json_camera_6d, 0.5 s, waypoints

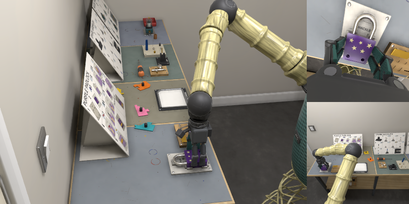R 160 199 1289, 1 83 55, -11 -55 83, 76. Base. Camera 930, -1 -83 -56
{"arm": {"position": [0.160, 0.199, 1.289], "rotation": [-0.993, 0.069, -0.091, -0.114, -0.548, 0.829], "gripper": 0.076}, "base": [0.000, 0.000, 0.000]}

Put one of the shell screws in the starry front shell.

{"arm": {"position": [0.159, 0.187, 1.283], "rotation": [-0.994, 0.065, -0.093, -0.114, -0.547, 0.830], "gripper": 0.082}, "base": [0.000, 0.000, 0.000]}
